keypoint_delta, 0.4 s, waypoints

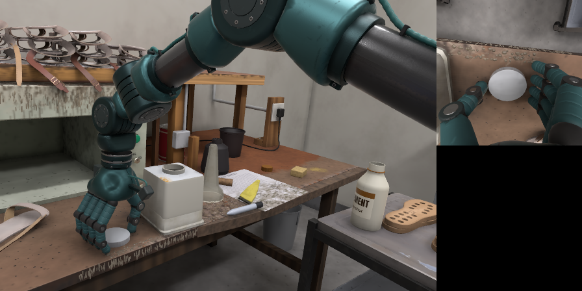R -190 364 637, -2 100 -3, -62 -3 -78, 68, tips 0 -45 144, 35 41 147, 12 41 146, -12 41 147, -35 41 146. Camera 383, 2 24 97, 100 -8 0

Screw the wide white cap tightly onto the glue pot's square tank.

R500500500494499493506500508t500506500i500495500m500495500r500495500l500495500
